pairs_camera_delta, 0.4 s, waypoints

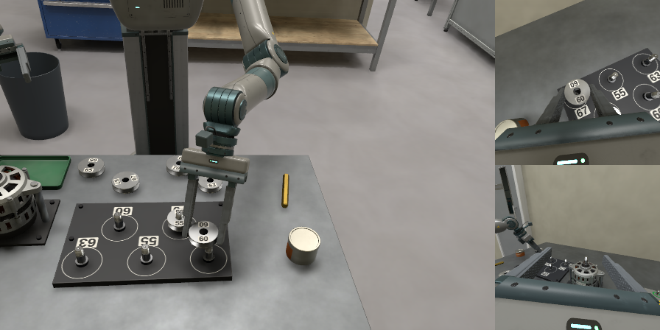R -550 -175 878, 46 64 -61, -89 32 -33, 128. L -88 140 823, -17 98 10, -98 -18 10, 60. Camera 718, 8 -77 -63

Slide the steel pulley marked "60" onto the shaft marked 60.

R: position x=-1 y=+0 z=+0 rotation rx=-0.1 ry=+0.0 rz=+0.0 | L: position x=-164 y=-56 z=+30 rotation rx=-0.8 ry=+8.7 rz=+7.6 grip=-10
